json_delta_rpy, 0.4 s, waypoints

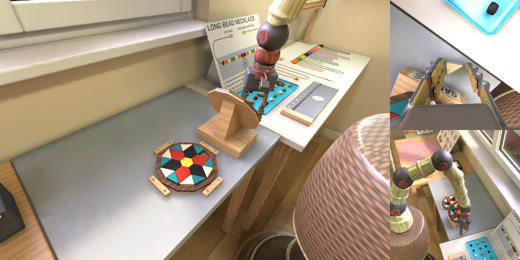R 453 101 788, 0 1 -100, -48 -88 -1, 48. Camera 7 527 1202, 69 -33 -64, -39 -92 5

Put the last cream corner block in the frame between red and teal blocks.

{"arm": {"grip": 0.25}}
